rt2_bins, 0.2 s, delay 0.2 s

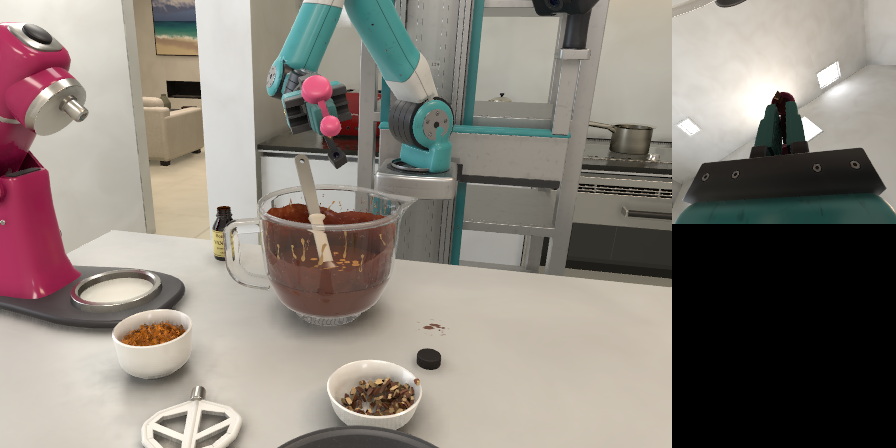R 638 -204 317, 90 43 -10, -40 88 24, 9. Camera 1377 -13 418, -92 -22 -32, -23 97 1

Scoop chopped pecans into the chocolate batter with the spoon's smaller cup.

0 128 128 128 128 128 128 255
